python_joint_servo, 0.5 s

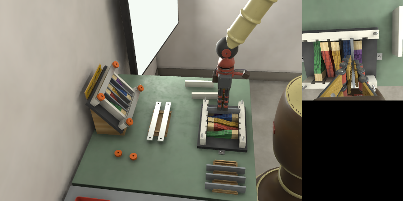R joints -2 -3 41 113 4 29 -2, 428 25 82, 0 4 -100, 1 -100 -4, 5. Torso joints 186. Base. Camera 451 1081 1022, 20 -73 -65, -98 -19 -8
arm.servo_j([-0.034, -0.055, 0.714, 1.976, 0.078, 0.501, -0.043])
arm.gripper.move(0.005)
torso.move(0.186)
base.move(0.000, 0.000, 0.000)

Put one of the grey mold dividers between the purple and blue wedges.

arm.servo_j([-0.036, -0.034, 0.732, 1.969, 0.080, 0.469, -0.045])
arm.gripper.move(0.002)
